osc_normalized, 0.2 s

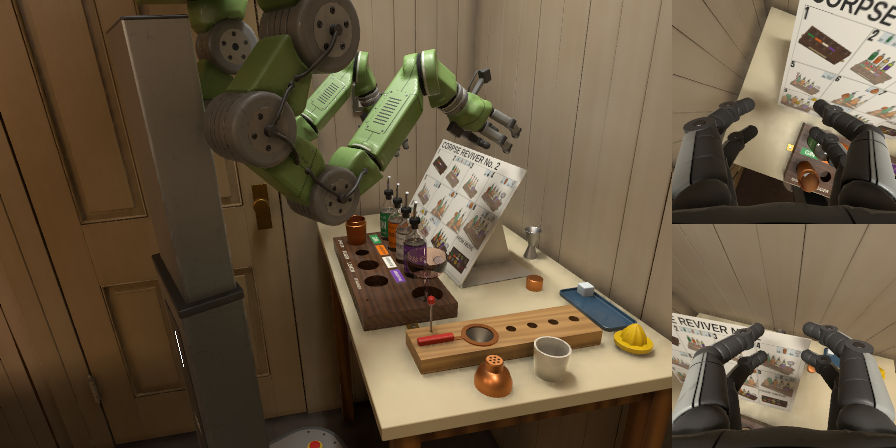R 536 -174 332, 80 -8 -60, -9 -100 0, 42, tips 19 -29 147, 18 29 147, -18 29 147, -18 -29 147. L 531 201 266, 42 -2 -91, -5 -100 0, 65, tips 18 40 147, 18 -41 147, -18 -40 147, -18 40 147. Base. Camera -242 -812 529, 45 81 -36, 86 -51 -7

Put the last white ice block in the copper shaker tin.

[0.140, -0.302, -0.042, 0.000, -0.030, -0.227, 0.33, 0.000, 0.000, 0.000, 0.000, 0.000, 0.000, 0.000, 0.000, 0.000, 0.000, 0.000, 0.000, 0.000, 0.000, 0.000, 0.000, 0.000, 0.000, -0.03, 0.000, 0.000, 0.000, 0.000, 0.000, 0.000, 0.000, 0.000, 0.000, 0.000, 0.000, 0.000, 0.000, 0.000, 0.000]
